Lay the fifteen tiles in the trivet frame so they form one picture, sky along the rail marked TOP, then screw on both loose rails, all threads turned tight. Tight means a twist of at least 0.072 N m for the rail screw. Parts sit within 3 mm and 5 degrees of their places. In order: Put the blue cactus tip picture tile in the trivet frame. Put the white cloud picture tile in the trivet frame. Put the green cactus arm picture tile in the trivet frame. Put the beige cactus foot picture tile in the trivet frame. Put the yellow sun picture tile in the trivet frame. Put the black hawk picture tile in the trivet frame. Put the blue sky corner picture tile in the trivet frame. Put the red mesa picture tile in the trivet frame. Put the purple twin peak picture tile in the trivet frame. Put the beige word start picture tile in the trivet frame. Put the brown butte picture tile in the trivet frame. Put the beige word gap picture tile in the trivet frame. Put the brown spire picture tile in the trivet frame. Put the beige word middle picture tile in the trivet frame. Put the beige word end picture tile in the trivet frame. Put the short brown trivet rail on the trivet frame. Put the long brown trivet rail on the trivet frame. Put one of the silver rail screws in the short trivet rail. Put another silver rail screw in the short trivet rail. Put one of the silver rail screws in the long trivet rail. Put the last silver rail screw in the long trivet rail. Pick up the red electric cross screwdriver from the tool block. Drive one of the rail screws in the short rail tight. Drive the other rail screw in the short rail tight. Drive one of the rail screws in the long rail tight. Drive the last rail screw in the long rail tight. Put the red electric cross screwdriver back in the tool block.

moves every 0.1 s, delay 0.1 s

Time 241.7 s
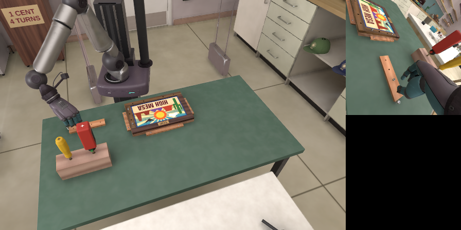C547 R392696421500600500585500447009t515530625i516563625m507544574r490540566l478539559e401595496

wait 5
R501499501
hold
hold
R507504507
R512509511
R513513512
R510514509
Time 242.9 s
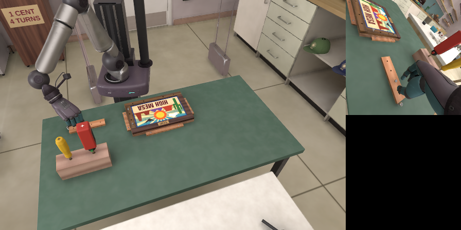C547 R395698423500600500585500447009t515530625i516563625m507544574r490540566l478539559e402594497

R505511506
hold
hold
hold
hold
hold
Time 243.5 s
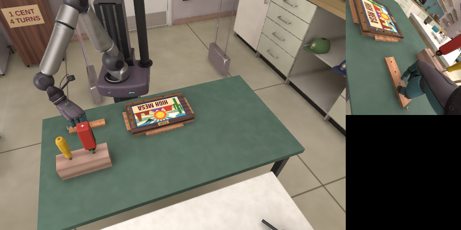C547 R396701425500600500585500447009t515530625i516563625m507544574r490540566l478539559e402594497

hold
Rt500507499i500496500
hold
Rt500506500i500496500
Rt500504500i500495500
Rt500503500
hold
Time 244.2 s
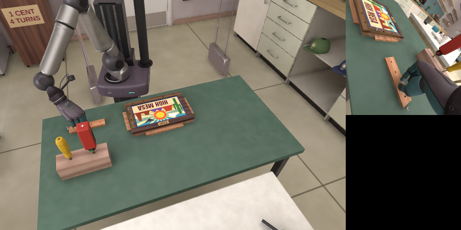C547 R396701425500600500585500447000t515537625i516558626m507544574r490540566l478539559e402594497

R500500500i500498499m500499499
Rm500499498r500500499l501500499
R500499500i500499499r500501498
R500497501m500500498l500500498
R500493501
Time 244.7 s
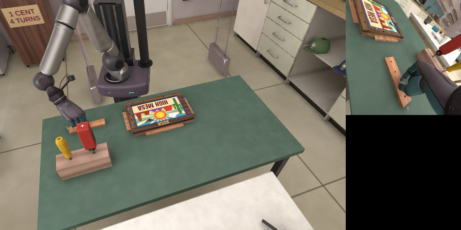C547 R396701425500600500585500447000t515537625i516558625m507543572r490540564l479539558e401595497

R500489501
R502482502500499500500
R505472503500498500500
R518469510500491500500
R538474519500480500500
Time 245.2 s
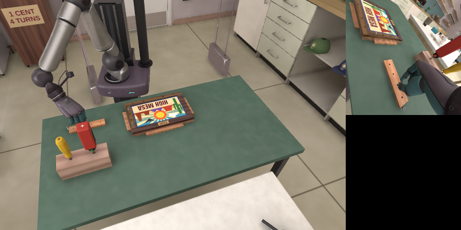C547 R398694425500600500586500449000t515537625i516558625m507544572r490541564l478539557e405593501

R557483529500470500500
R570491535500464500500
R576495538500461500500
R578498540500460500500
R578499541501459500500
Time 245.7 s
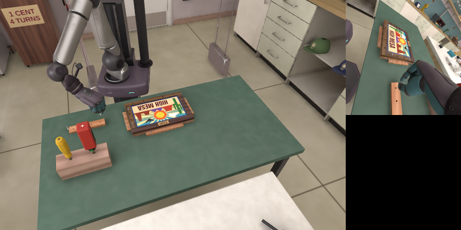C547 R420690435500600499599500486000t515537625i516558625m507544572r490541564l478539557e412591506

R577499540501459500500
R571501537500462500500
R561503532500468499500
R545505524500477499500
R527507515500486499500
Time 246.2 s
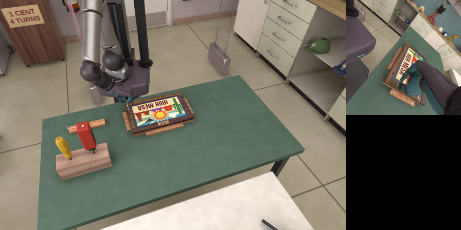C547 R447690449499600499594501535000t515537625i516558625m507544572r490541564l478539557e417590510

R513506508
hold
hold
hold
hold
hold
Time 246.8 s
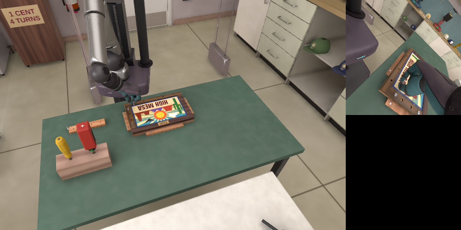C547 R452692452500600500590500543000t515537625i516558625m507544572r490541564l478539557e417591508

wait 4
R499500500
hold
hold
R495500507
R491501514
R489502518
R489503518
hold
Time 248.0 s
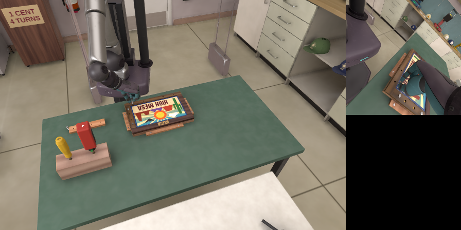C547 R450692456500600500590500543000t515537625i516558625m507544572r490541564l478539557e419590512

R496503507
R499503503
R501504501
R502504500
R502505499
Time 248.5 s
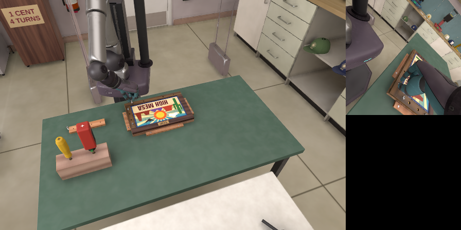C547 R449694457500600500590500543000t515537625i516558625m507544572r490541564l478539557e419590512

R501506500
R500506500
R499506501
R499506501
hold
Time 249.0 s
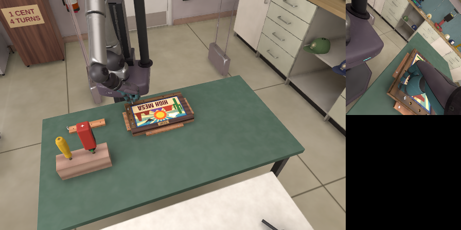C547 R450696457500600500590500543000t515537625i516558625m507544572r490541564l478539557e418590510

hold
hold
Rt500501499
hold
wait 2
Ri500499500
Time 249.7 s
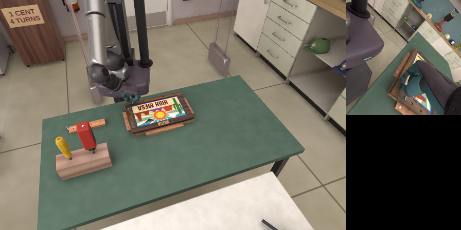C547 R450697457500600500590500543000t515537624i516559625m507544572r490541564l478539557e418590510

Rt500499500i500501500
Rt500496500i500503500
Rt500495501i499505500
Rt500496500
Rt500496500i499502500m500500501r500500501l500500501
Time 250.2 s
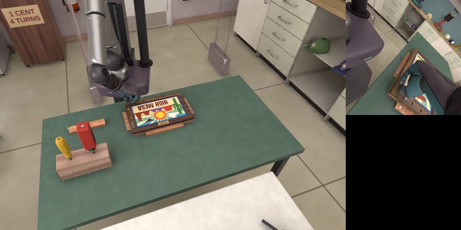C547 R450697457500600500590500543005t515533624i515563626m507544572r490541564l478539557e418590510

Rm500500502
Rr500500502l500500502
Rr500499501
R499499500l501500501
R499496500r500500501
R499493500m500500501
R499489501
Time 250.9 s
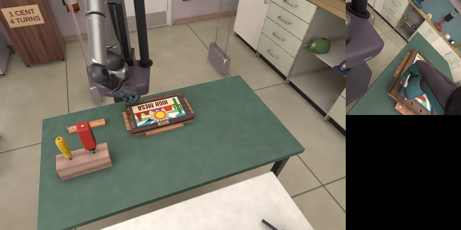C547 R450696457500600500590500543008t515531624i515563626m507543573r491540566l479539559e418590510

R499488501
R499490501
hold
hold
hold
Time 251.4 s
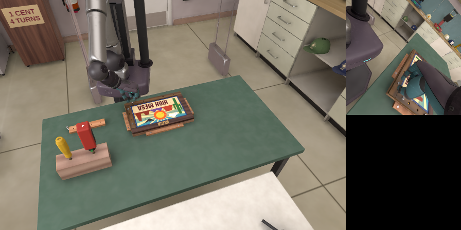C547 R449693457500600500590500543008t515531624i515563626m507543574r491541566l479539559e419590513

hold
R486498493500505500500
R470498485500511500500
R450498474500519500500
R436498467500524500500
R428499463500528500500
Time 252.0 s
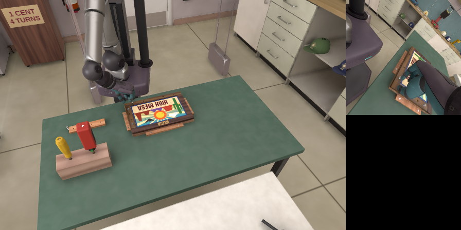C547 R441692452500600500595500532008t515531624i515563626m507543574r491541566l479539559e418590511

R423499461500530500500e476503480
R421500461500531500500
R420500460500531500500
R421500460500530501500
R421500460500530501500
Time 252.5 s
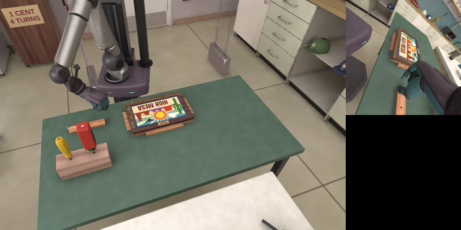C547 R415692439501600500600499497008t515531624i515563626m507543574r491541566l479539559e410591504

R422500460500530501500
R424501461500530500500
R432504466500527500500
R444508472500522501500
R463511482499515501500
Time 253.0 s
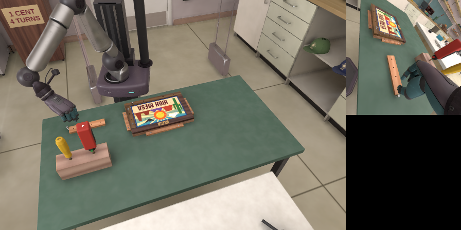C547 R383693423501600501590499456008t515531624i515563626m507543574r491541566l479539559e395597494

R480511490
R492508496
hold
hold
hold
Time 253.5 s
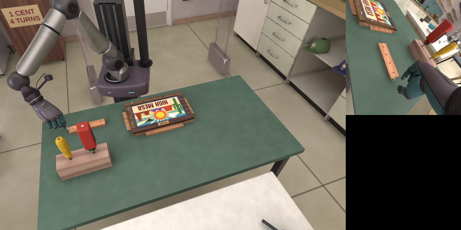C547 R376696419500600500585500447008t515531624i515563626m507543574r491541566l479539559e392598492

R500500501500500500500
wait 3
R501499501
hold
R502499501
R502499501
hold
hold
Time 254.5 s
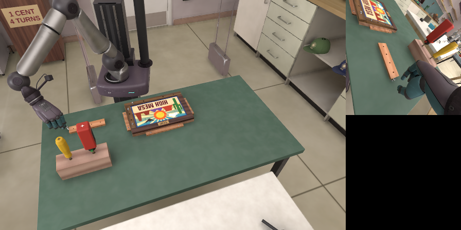C547 R376696419500600500585500447008t515531624i515563626m507543574r491541566l479539559e393598492

hold
R504501504
R508503508
R512508510
R512511511
R510513508
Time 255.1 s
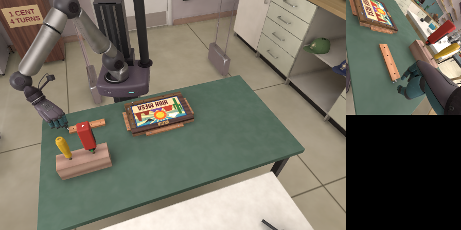C547 R378697420500600500585500447008t515531624i515563626m507543574r491541566l479539559e394598493

R506511505
R503507503
hold
hold
R500500501
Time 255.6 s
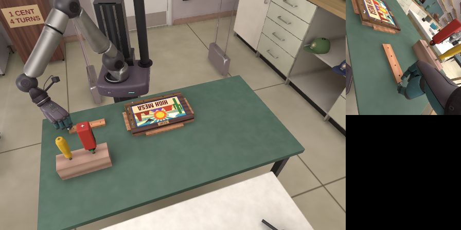C547 R381701422500600500585500447008t515531624i515563626m507543574r491541566l479539559e394598493

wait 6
R499500501
hold
hold
hold
R500499501t501504500i501495500
hold
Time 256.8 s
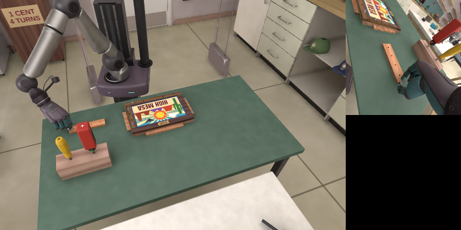C547 R380701422500600500585500447008t515531624i515563626m507543574r491541566l479539559e393598493

Rt500504500i501494500
Rt500503500i501494500
Rt500503500i501495500
Ri501494500
R500499501t500501500i500497499m499500499r499500499
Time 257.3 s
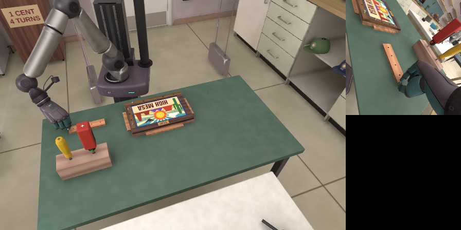C547 R380701422500600500585500447000t515535624i517556626m507543574r491541566l479539559e393598493

Ri500498498m500500498r499500498l500500499
R500497501i500498498l500500498
R500495501m500500498r500500498
R501491501
R501486501
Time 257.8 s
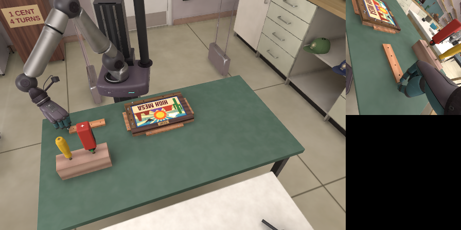C547 R380701422500600500585500447000t515534625i516555625m507543572r490540564l479539558e394598493

R504477502500499500500
R511469505500498500500
R530471513500493500500
R551478521500488500500
R568488528500484500500
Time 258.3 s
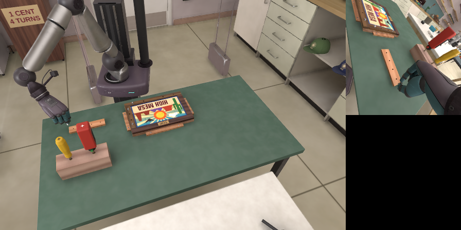C547 R383693423500600500586500449000t515534625i516555625m506544572r490540564l479539558e398595497

R577494531500482500500
R581497533500481500500
R582499533500480500500
R582500534500480500500
R582500534500480500500
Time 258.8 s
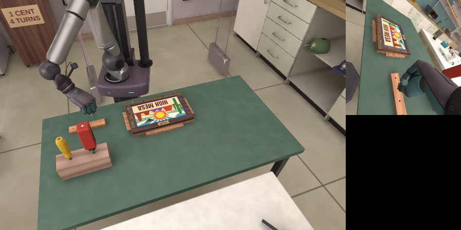C547 R411689434500600499595500470000t515534625i516555625m506544572r490540564l479539558e412591507

R582500534501480499500
R582499534501480499500
R581499534501480499500
R581499533500481499500
R581500533500481499500
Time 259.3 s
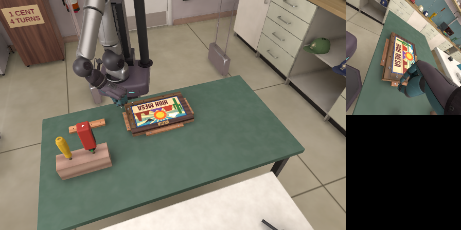C547 R446689447499600500600501499000t515534625i516555625m506544572r490540564l479539558e422590518

R582500533500481499500
R582499534500480499500
R582499534500480499500
R581499533500481499500
R579499532500481499500
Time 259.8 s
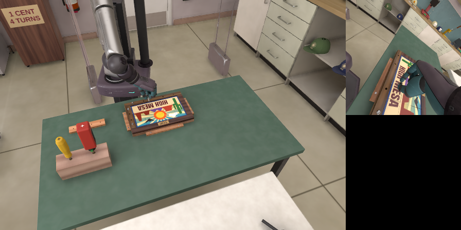C547 R477690459499600500597501524000t515534625i516555625m506544572r490540564l479539558e421590515

R570501528500484499500
R557503523500486499500e496506451
R538506515
R521506509500495499500
R509505504
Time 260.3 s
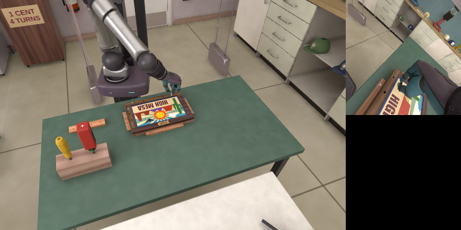C547 R500691468499600500591501542000t515534625i516555625m506544572r490540564l479539558e419592499

hold
hold
hold
hold
hold
hold
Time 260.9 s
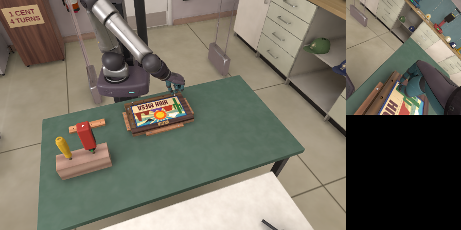C547 R502692469500600500590500543000t515534625i516555625m506544572r490540564l479539558e419592497

hold
hold
R498499500
R497499500
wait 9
R497499507
R494500513
R492501517
